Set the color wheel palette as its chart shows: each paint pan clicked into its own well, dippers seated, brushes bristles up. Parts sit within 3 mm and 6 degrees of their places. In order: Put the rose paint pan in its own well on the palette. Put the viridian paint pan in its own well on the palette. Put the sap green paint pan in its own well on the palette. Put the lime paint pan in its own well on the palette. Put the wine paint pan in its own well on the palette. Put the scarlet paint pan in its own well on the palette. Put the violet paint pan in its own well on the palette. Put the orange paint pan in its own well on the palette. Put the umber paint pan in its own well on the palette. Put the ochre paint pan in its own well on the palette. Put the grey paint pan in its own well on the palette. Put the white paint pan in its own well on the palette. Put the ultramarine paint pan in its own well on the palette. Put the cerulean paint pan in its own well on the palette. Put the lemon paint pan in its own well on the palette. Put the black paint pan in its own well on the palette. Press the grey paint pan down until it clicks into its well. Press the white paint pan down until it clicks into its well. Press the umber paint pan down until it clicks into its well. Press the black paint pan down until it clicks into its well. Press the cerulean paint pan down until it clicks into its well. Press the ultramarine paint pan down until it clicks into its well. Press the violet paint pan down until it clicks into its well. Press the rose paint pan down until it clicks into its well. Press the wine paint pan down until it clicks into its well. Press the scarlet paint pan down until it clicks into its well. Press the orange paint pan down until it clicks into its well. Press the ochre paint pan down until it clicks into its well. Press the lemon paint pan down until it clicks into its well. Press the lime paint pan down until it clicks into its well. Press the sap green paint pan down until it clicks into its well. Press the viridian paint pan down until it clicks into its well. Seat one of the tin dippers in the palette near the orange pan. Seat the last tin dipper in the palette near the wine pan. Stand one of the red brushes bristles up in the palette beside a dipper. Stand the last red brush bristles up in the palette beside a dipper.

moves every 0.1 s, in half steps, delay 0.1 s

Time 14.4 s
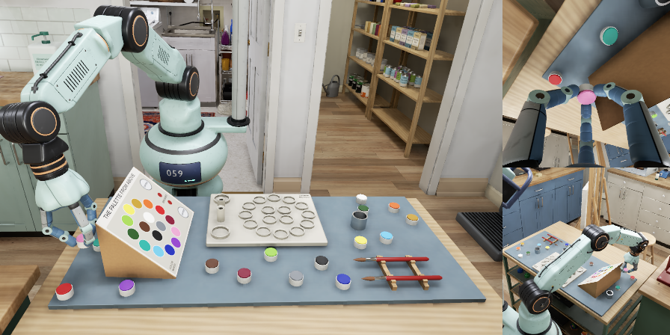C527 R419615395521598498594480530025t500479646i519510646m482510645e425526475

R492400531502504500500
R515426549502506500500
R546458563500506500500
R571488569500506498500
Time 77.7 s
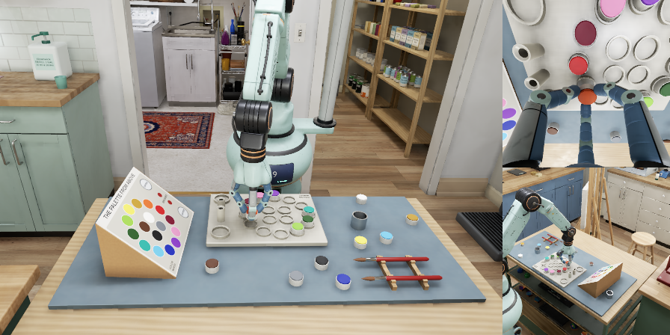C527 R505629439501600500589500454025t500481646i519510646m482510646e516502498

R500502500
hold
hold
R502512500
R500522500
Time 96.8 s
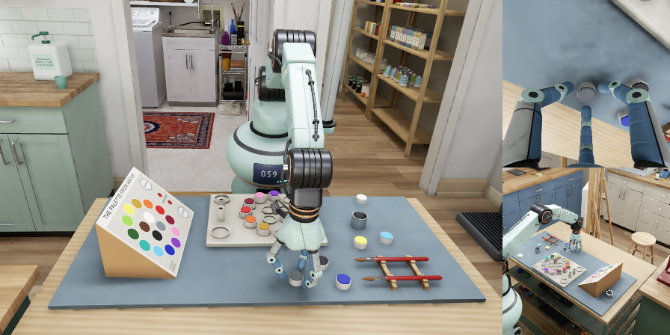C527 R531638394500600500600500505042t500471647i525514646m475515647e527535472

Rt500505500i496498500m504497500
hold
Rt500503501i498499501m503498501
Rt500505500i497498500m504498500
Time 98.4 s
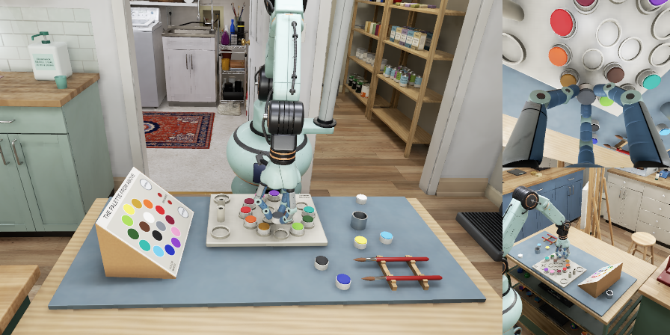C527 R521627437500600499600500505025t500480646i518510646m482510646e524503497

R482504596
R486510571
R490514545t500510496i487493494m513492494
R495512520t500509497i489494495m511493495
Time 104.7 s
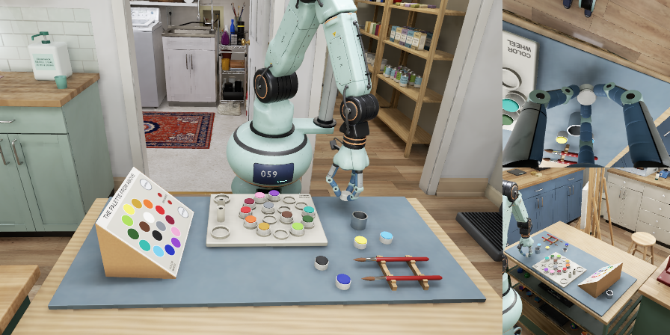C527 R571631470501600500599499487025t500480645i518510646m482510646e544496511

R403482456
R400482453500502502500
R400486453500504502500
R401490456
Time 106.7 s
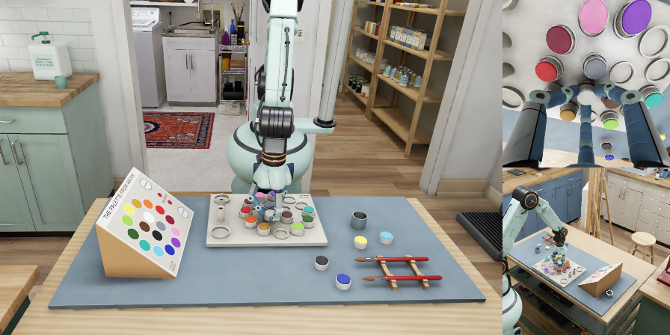C527 R518634445500600500598500481025t500480645i518510646m482510646e522502498

R500506500t500508497i489494495m512494495
Rt500503499i496498498m504498498
Rt500499500i501501500m499501500
Rt500497500i503502500m497502500
Rt500496500i504502500m496502500
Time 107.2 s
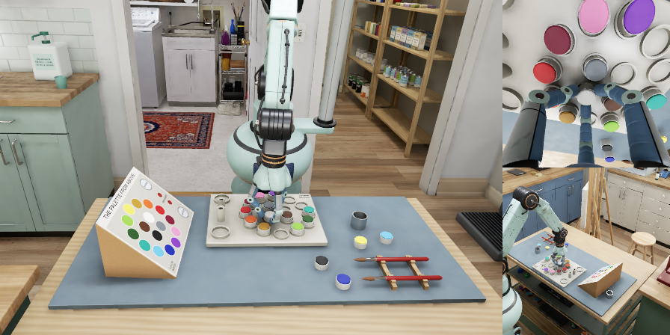C527 R518634445500600500598500481028t500478646i520511646m481510646e522502498

hold
Rt500498500m497502500
Rt500498500
Rt500498501i501501501
Rt500498501m499501501
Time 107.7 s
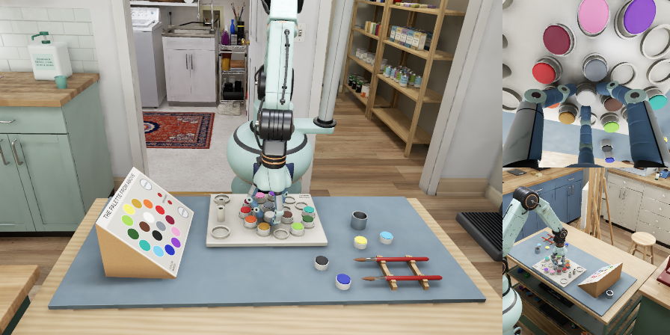C527 R518635445500600500598500481037t500473646i523513646m476513646e522503497

hold
Rt500499500
hold
R500496500t500497500i502501500m498501500
R500482498
R505468493
R520456473
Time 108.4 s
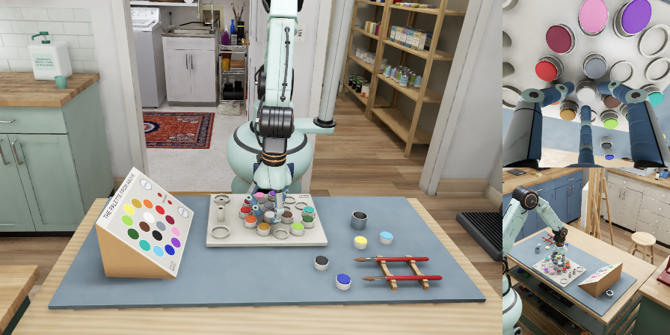C527 R518632445500600500598500481043t500470647i525514647m474514647e522502498

R535452451500498500500
R548464432500496500500
R556480419
R559492413500498500500
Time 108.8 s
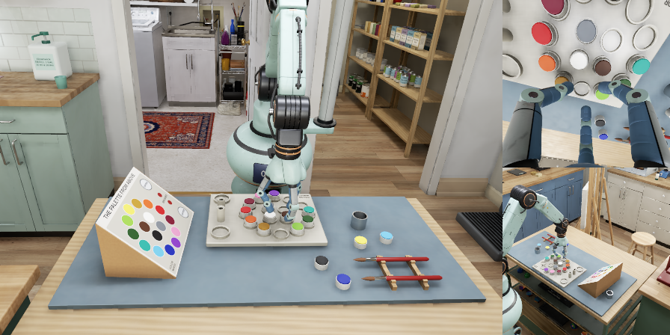C527 R527624433500600500599500483044t500470647i526515647m474515647e525502499

R561496414500496500500
R561500416
R559504415498498500500
R559508415498496500500
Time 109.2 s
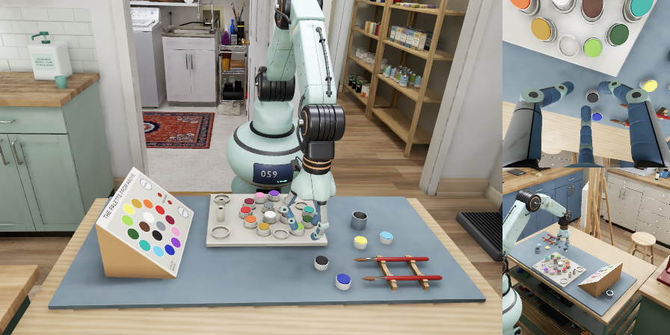C527 R540623414499600501599501485044t500470647i526515647m474515647e531512488

R558512417
R556522421498498498500
R548530430498498498500
R531534454498498500500
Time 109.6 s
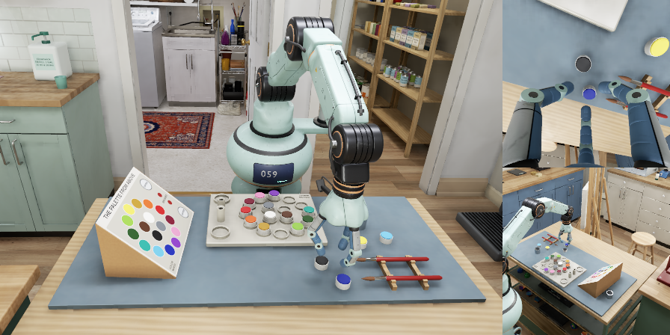C527 R551626399500600501599500487044t500470647i526515647m474515647e537528476

R513534478498498500500
R505522495
R500510500
R500502500
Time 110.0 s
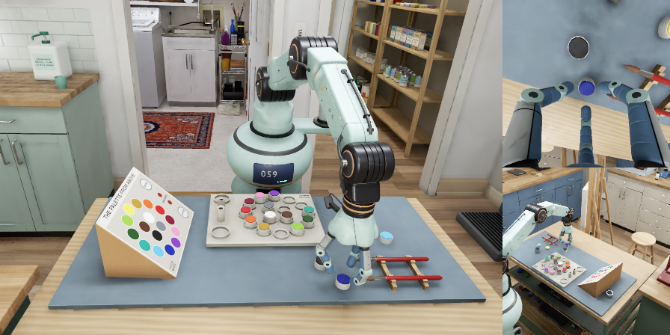C527 R556632392500600500599500488044t500470647i526515647m474515647e540538472

hold
hold
R500512500
R500524502
R500528502
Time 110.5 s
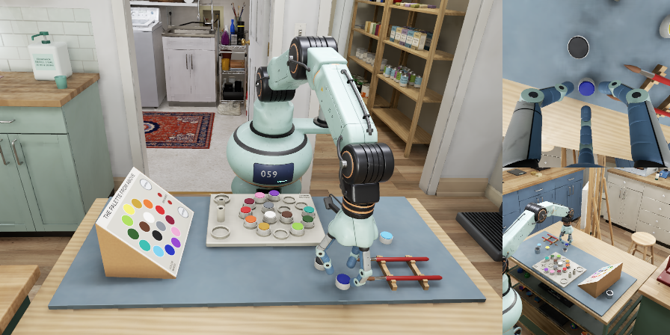C527 R556633392500600500599500488044t500470647i526515647m474515647e540539471

R500522500t500506500i495497500m506497500
R500514500t500504499i498499499m503499499
R500506500t500506498i492496497m508496497
Rt500505500i496498500m505497500
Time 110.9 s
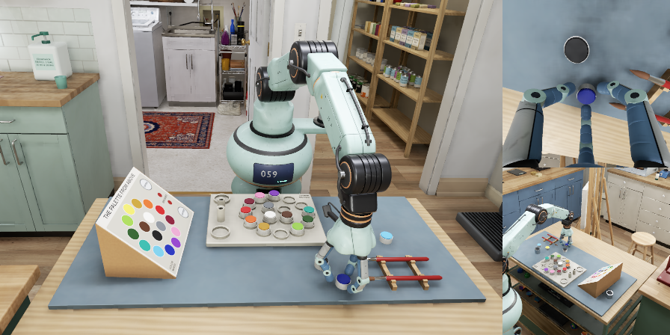C527 R556638392500600500599500488037t500474647i523513647m477513647e540541471

Rt500503501m503498501
Rt500503501i499499501m502499501
Ri497498500m498501500
R500498500t500499500i499499500
R499486506500498500500t500505498i494497498m507496497
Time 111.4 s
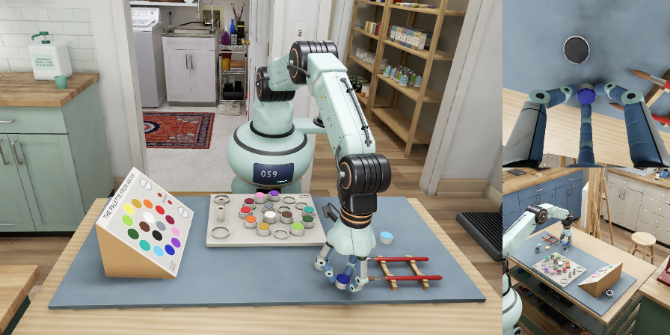C527 R556638392500600500599500488029t500478647i520511646m480511647e540541471

R495472518500494500500t500509496i490494495m513493495
R488462545500488500500t500507498i494496497m509495497
R480460570500484500500t500507497i492496496m509495496
R473466587500478500500t500508497i491495496m510494496
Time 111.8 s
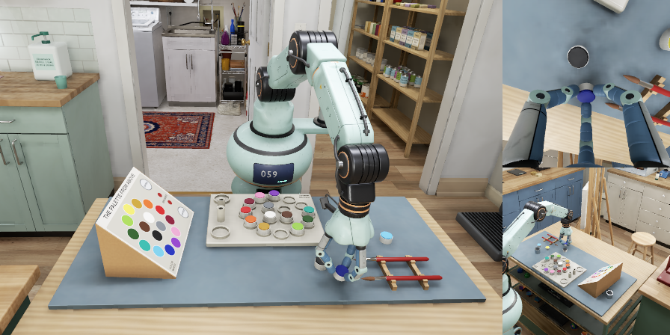C527 R554633397500600500600500493025t500479646i518510646m482510646e539533474

R472474595502476500500t500509496i489494494m511493494
R472480597502476500500t500510496i488493494m513492494
R472486599502474500500t500508497i490494495m511494495
R472490599502474500500t500506498i494496497m507496497
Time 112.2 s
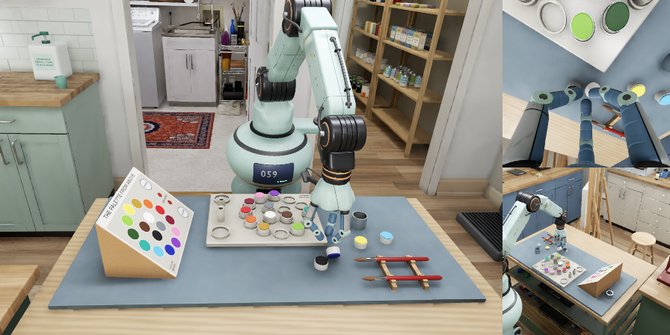C527 R549628414500600499600500508009t500486643i511506642m490506642e535513487

R472492597502476500500t500494503i506504504m494504504
R472494599502476502500t500492505i509506506m490506506
R472498599502476502500
R472500599502474500500
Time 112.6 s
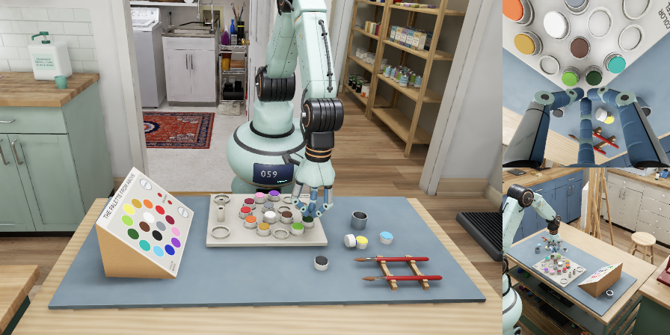C527 R543625436500600499596500526005t500488644i509505642m492504642e532501500

R472502595502474500500t500499500
R473506593502476500500
R473510587502478500500
R480514566502484500500
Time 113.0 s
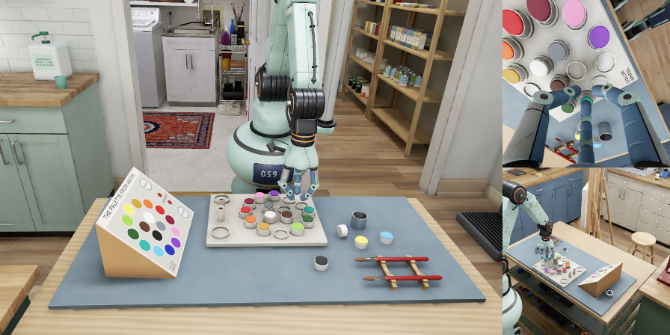C527 R536626460500600499589500547019t500482647i516509646m485509647e529493512

R488516541502488500500
R495514518
hold
R500502500
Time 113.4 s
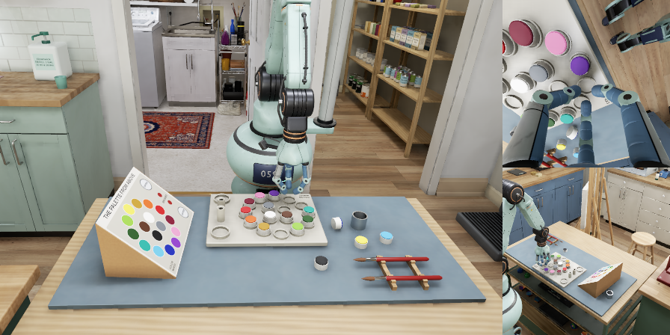C527 R533629470500600500584500555019t500482646i516509646m484509647e528492515

hold
hold
hold
hold
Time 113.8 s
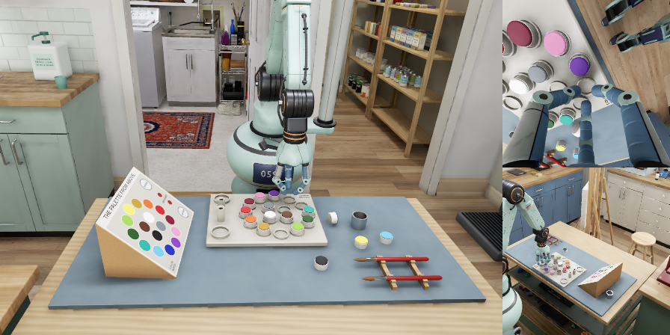C527 R533629470500600500584500555020t500482646i516509646m484509647e528492514

hold
hold
hold
hold
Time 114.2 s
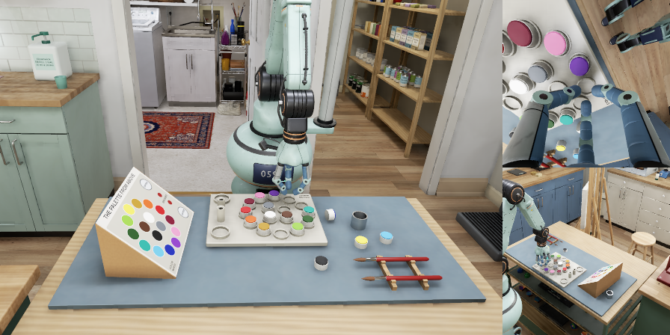C527 R533629470500600500584500555020t500482646i516509646m484509647e528492514

hold
hold
hold
hold
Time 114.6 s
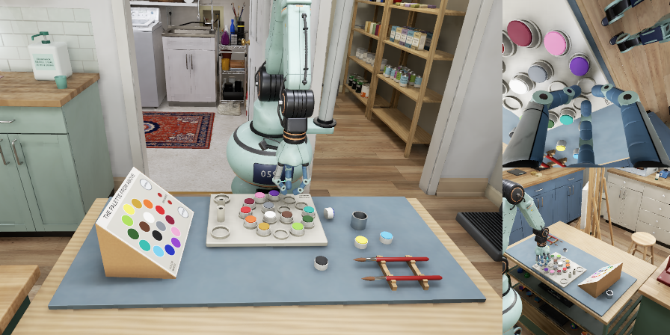C527 R533629470500600500584500555020t500482646i516509646m484509647e528492514

hold
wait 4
R502494498500498500500t500496500i503502500m497502500
R509488495500494500500t500489500i509505500m490506500
R520484491500484500500i509505500
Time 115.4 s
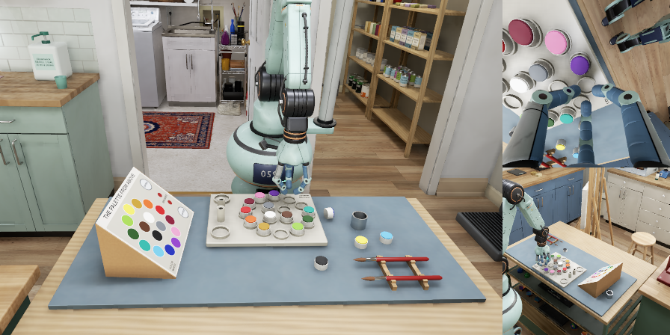C527 R533628470500600500583500556023t500480646i517510646m483509647e528492515

R529484484500476500500m493504500
R540488475500472500500
R551492471500470500500
R555498469500468500500
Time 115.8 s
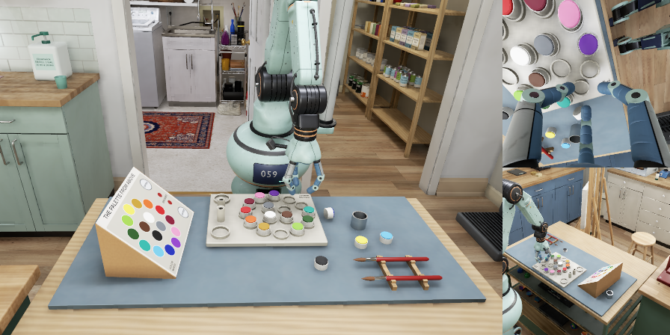C527 R540625466500600500572500570041t500471646i525514646m475514647e530491515

R557502468498468500500
R555506469498468500500
R553510471500468500500
R544514474500470498500
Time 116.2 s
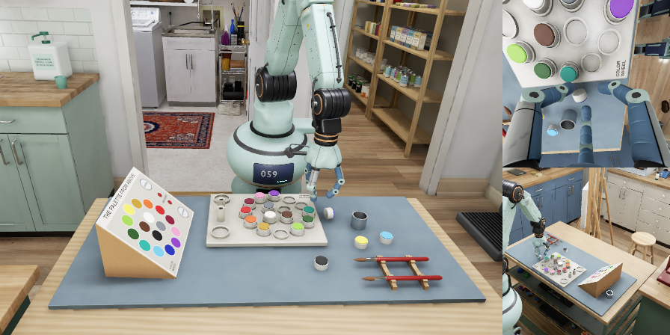C527 R553626459499600500552501585041t500471646i525514646m475514647e535494511

R535518481500472498500
R522518489500478500500
R511514493498486500500
R502510498498492500500
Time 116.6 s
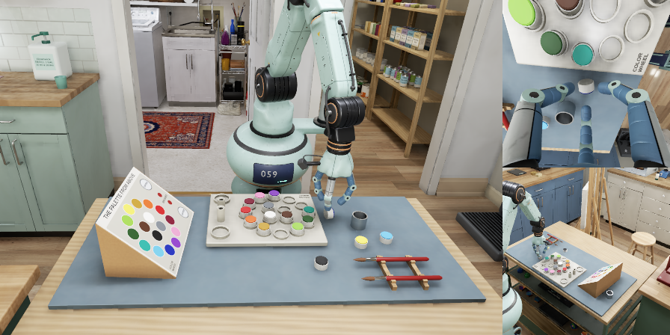C527 R559630455499600500536500593041t500471646i525514646m475514647e539498506

R500506500
hold
hold
hold
R500516500
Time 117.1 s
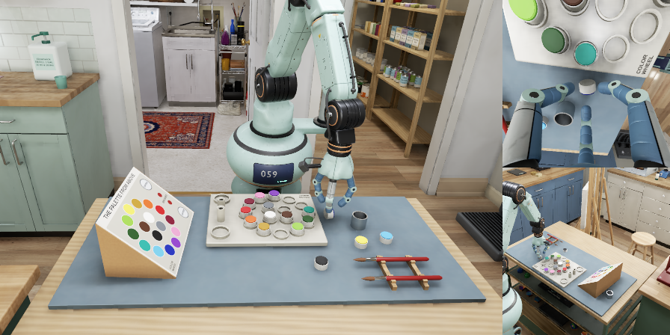C527 R559631455500600499533501594041t500471646i525514646m475514647e539499505

R500532502
R500534502
R498526500t500505500i495497500m505497500
R496516499t500502500i499499500m502499500
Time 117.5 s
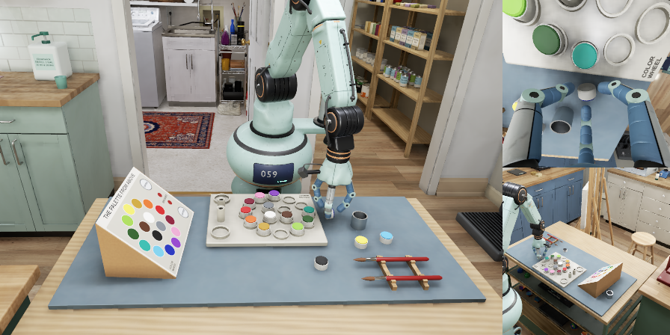C527 R559636455500600500534501594041t500471646i525514646m475514647e541501501

R496508497t500504499i494497498m506497498
Rt500505500i496498500m505498500
R496502499t500504500m504498500
Rt500503501
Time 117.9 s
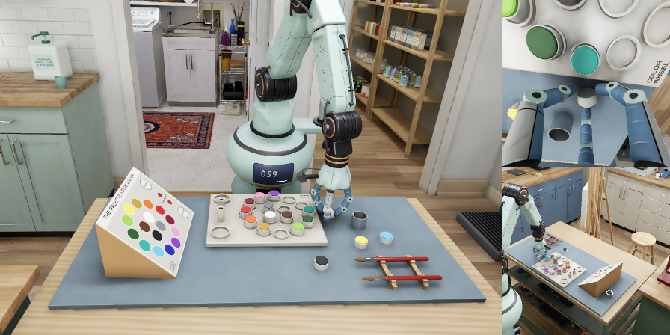C527 R559638455500600499533501594031t500476646i520512646m480512646e541503500

Rt500504500i497498500m504498500
Rt500501499i498499499m502499499
Rt500503498i495497497m506497497
Rt500506497i491495495m509494495
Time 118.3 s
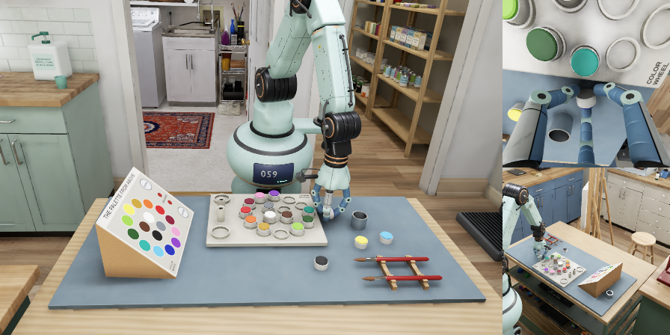C527 R558638455500600499534501594026t500480647i519511647m482511647e541503500

Rt500507497i490495495m510494495
R500498500i491497497
R504494503m511495495
R509488505
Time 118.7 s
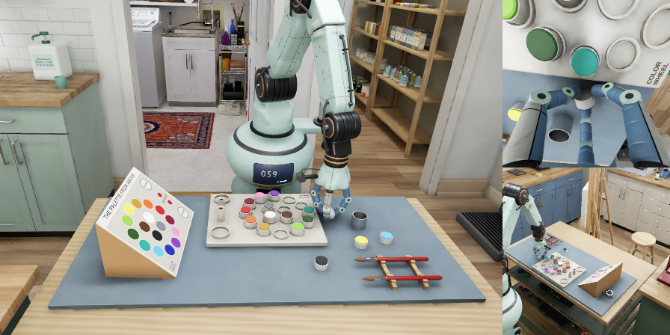C527 R558638455500600499534501594021t500482645i517508645m482509646e541503500

R518488513i492499497
R528492518t500504499
R532502519
R530508518i491500497
